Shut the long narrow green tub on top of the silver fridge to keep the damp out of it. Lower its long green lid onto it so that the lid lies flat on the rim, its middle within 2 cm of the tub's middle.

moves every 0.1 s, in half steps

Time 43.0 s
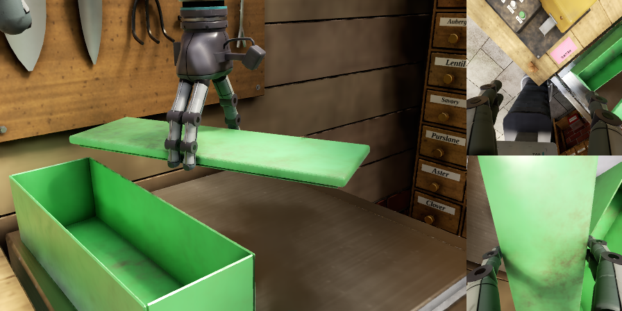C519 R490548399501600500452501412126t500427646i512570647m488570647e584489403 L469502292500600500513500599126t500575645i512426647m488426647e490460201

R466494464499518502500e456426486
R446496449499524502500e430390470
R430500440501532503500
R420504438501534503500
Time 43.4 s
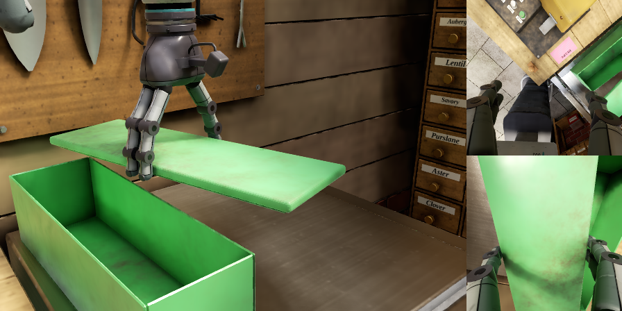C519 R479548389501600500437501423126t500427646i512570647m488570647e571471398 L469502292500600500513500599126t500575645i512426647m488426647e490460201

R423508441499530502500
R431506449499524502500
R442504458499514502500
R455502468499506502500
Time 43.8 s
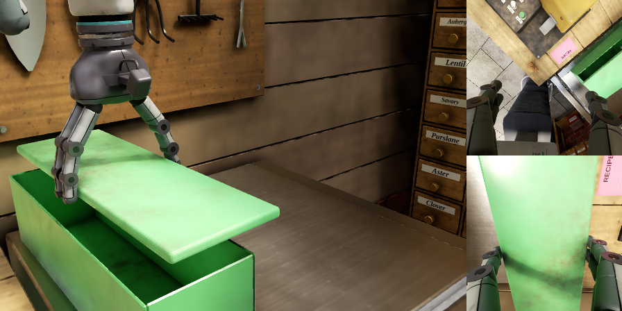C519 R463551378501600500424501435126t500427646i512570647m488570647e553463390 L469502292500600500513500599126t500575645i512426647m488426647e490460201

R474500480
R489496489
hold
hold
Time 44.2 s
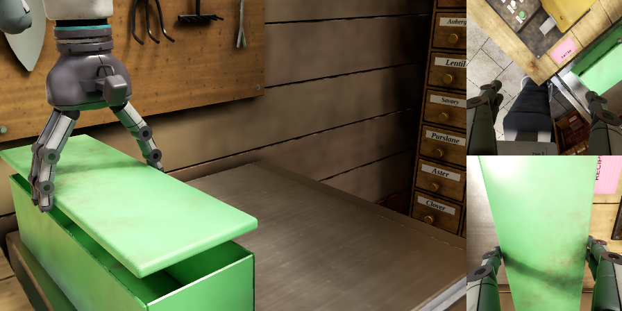C519 R460552376500600500423500436126t500427646i512570647m488570647e549463388 L469502292500600500513500599126t500575645i512426647m488426647e490460201

hold
hold
R502506501
R506516502
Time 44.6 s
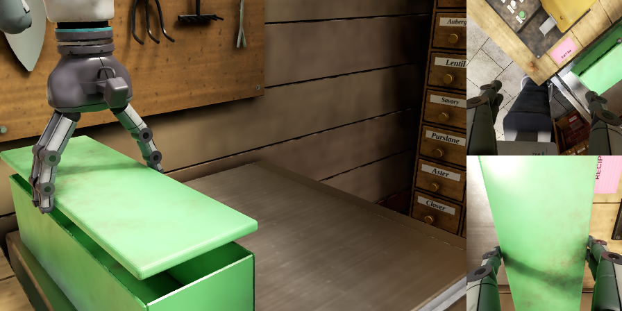C519 R460553376500600500424500436126t500427646i512570647m488570647e549463388 L469502292500600500513500599126t500575645i512426647m488426647e490460201

R506520502499502502500
R504518500
R503514499
R503512497
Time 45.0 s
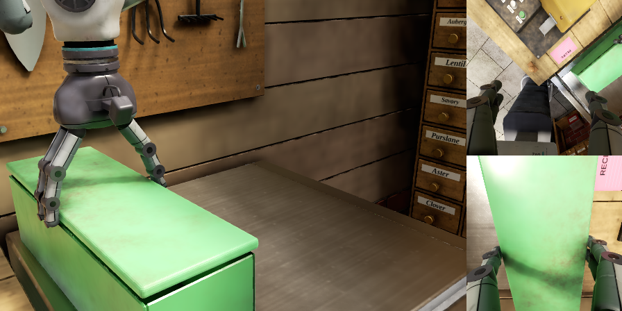C519 R460558377499600499423499436126t500427646i512570647m488570647e548465389 L469502292500600500513500599126t500575645i512426647m488426647e490460201

R502508496
R502504496
hold
hold
R503498499500500500500
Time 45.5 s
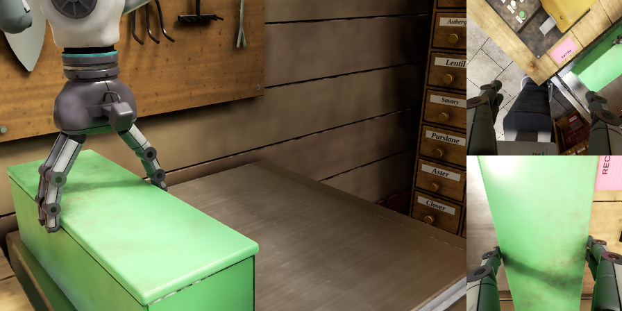C519 R460559377500600500423500436126t500427646i512570647m488570647e548465389 L469502292500600500513500599126t500575645i512426647m488426647e490460201

hold
Rt500518505i500487504m500487504
Rt500506502i500496501m500496501
Rt500499500i500501500m500501500
Rt500499500i500501500m500501500
Rt500498500i500501501m500501501
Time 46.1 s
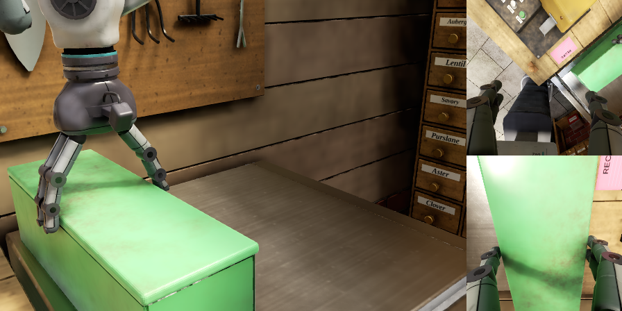C519 R460559377500600500423500436126t500424645i512573647m488573647e548465389 L469502292500600500513500599126t500575645i512426647m488426647e490460201

Rt500499499i500502500m500502500
Rt500495497i500506497m500506497
Rt500489492i500511493m500511493
R502492496t500490493i500511493m500511493
R502480496t500494496
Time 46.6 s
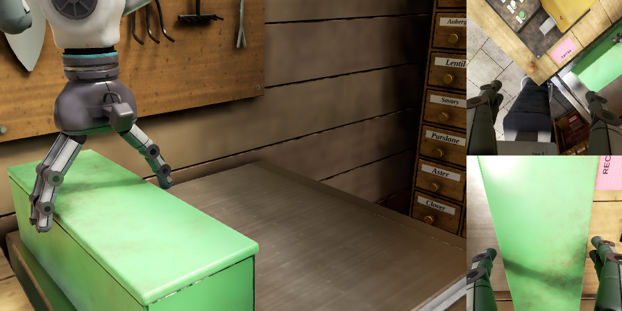C519 R460559377500600500423500436126t500415639i512581642m488581642e548465389 L469502292500600500513500599126t500575645i512426647m488426647e490460201

R503464497
R506440496i500502499m500502499e511490500
R511418494e518484499
R517408492e525478498
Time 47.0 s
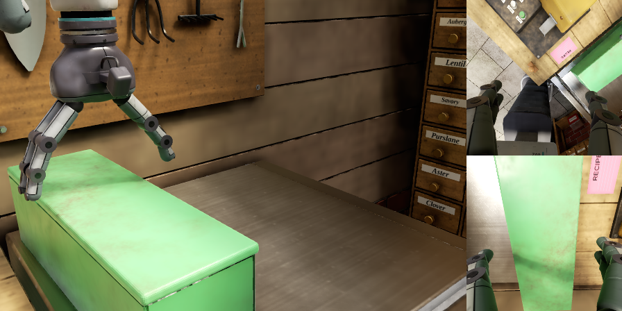C519 R461547376499600500423499436126t500413638i512585640m488586640e552462389 L469502292500600500513500599126t500575645i512426647m488426647e490459201

R524408489e528476497
R525424487e523480497
R523442488e516488498
R515470491
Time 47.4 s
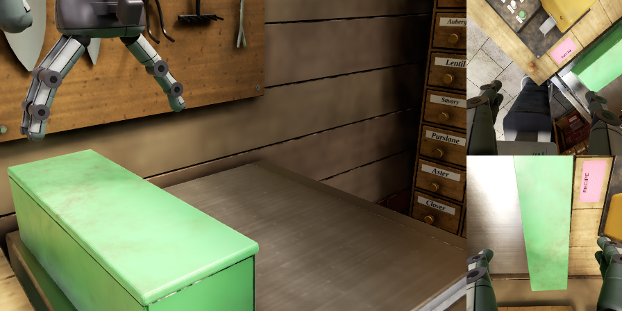C519 R466531374499600500423499436126t500413638i512586639m488586639e558458389 L469502292500600500513500599126t500575645i512426647m488426647e490460201

hold
hold
hold
hold
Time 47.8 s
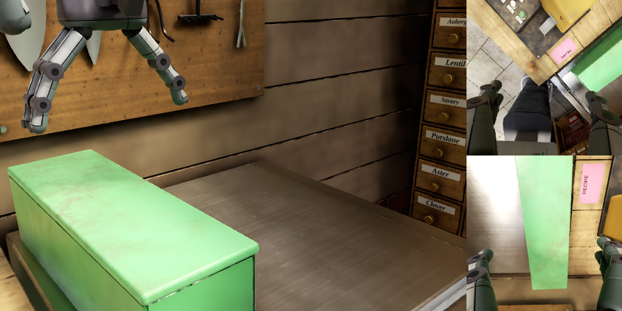C519 R466531374500600500423500436126t500413638i512586639m488586639e559458389 L469502292500600500513500599126t500575645i512426647m488426647e490460201

hold
hold
hold
hold
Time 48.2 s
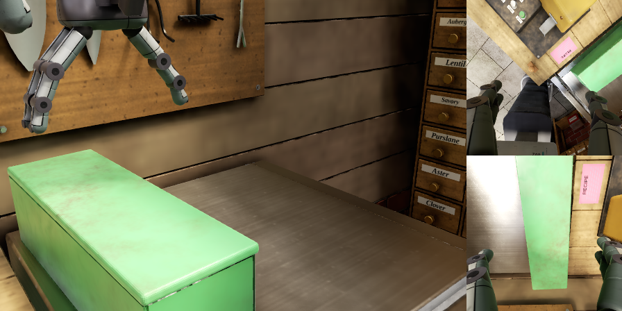C519 R466531374500600500423500436126t500413638i512586639m488586639e559458389 L469502292500600500513500599126t500575645i512426647m488426647e490460201

hold
hold
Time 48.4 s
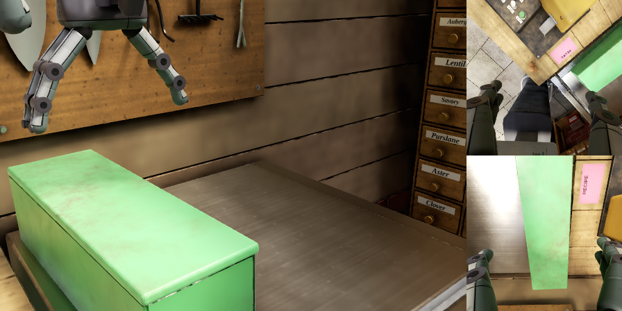C519 R466531374500600500423500436126t500413638i512586639m488586639e559458389 L469502292500600500513500599126t500575645i512426647m488426647e490460201

hold
hold
hold
hold
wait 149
done
